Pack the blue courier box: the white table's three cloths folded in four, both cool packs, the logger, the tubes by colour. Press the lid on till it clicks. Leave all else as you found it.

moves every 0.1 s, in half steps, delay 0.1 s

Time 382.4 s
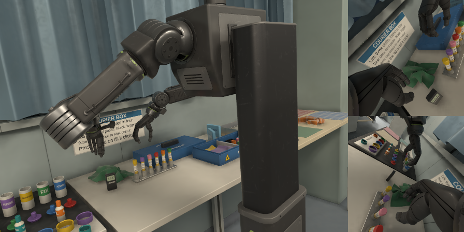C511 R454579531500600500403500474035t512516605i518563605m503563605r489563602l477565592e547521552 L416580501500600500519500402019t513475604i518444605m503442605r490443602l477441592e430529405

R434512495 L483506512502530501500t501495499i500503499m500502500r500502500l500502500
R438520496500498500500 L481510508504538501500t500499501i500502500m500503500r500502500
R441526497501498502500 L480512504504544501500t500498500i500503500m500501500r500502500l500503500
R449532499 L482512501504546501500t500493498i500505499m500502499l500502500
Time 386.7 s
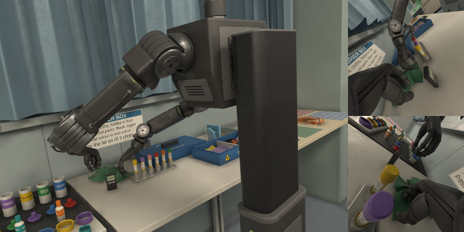C511 R436615530499600500404499472035t512516605i518564605m503563605r489563602l477565592e524538529 L406596502506599509444511418014t513474604i518447605m504447605r490447602l477445592e428537421

L504504499
R504502499
hold
hold
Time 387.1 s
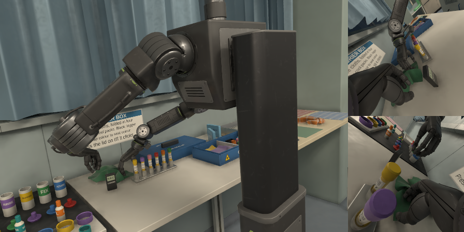C511 R436615530499600500404499472035t512516605i518564605m503563605r489563602l477565592e524539529 L406597502506599509444511418014t513474604i518447605m504447605r490447602l477445592e428538421

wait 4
R504500499
R504504499
R504506499
R504506499
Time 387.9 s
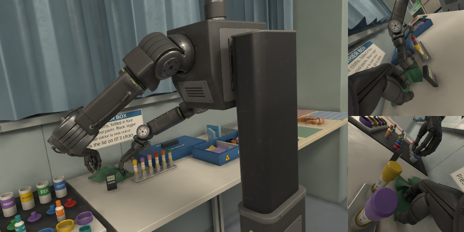C511 R436616530499600500404499472035t512516605i518564605m503563605r489563602l477565592e524539528 L406597502506599509444511418014t513474604i518447605m504447605r490447602l477445592e428538421

R504506499
R504506499
L502500501
hold
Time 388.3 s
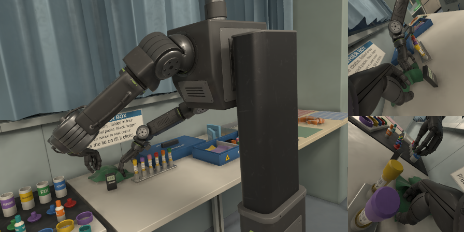C511 R436616530499600500404499472036t512515604i518564605m503563605r489563602l477565592e523539527 L407597502506599509444511418014t513474604i518447605m504447605r490447602l477445592e428538421

hold
R506504500
hold
hold
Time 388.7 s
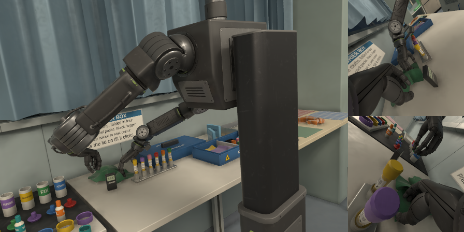C511 R436616530499600500404499472036t512515604i518564605m503563605r489563602l477565592e523539527 L406597502506599509444511418014t513474604i518447605m504447605r490447602l477445592e428538421

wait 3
Rt501500500
R506502498500500500500
hold
R506504498m501500500
Ri500499500
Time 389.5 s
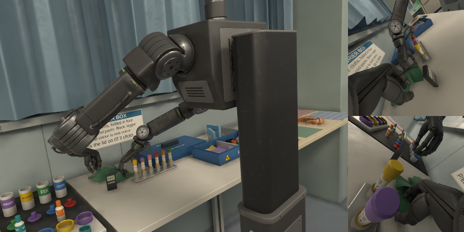C511 R436616530499600500404499472036t512515604i518564605m503563605r489563602l477565592e523539527 L406597502506599509444511418014t513474604i518447605m504447605r490447602l477445592e428538421

hold
hold
Rm500501500
hold
Ri500499501
Rm499500501
hold
R506504500
Rt501501501i501500500m500500499 L502498499
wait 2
